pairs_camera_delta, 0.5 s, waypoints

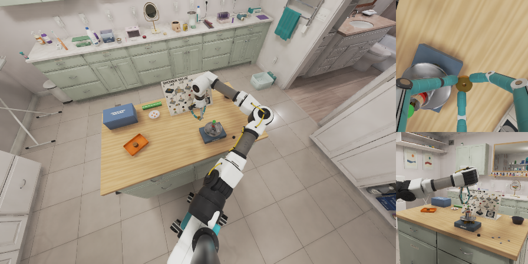R 10 -105 969, 0 52 86, -27 -82 50, 22, tips 0 -14 198, 17 10 199, -16 9 199. Base. Head -59 58. Camera 1838, 0 -52 -85

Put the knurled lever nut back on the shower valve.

position x=+105 y=+15 z=-30 rotation rx=-0.3 ry=-6.3 rz=-10.8 grip=-15 thumb thumb_x=+0 thumb_y=+15 thumb_z=-5 index index_x=-23 index_y=-12 index_z=-10 middle middle_x=+24 middle_y=-11 middle_z=-9 | base forward=+0 left=+1 turn_left=+0.0
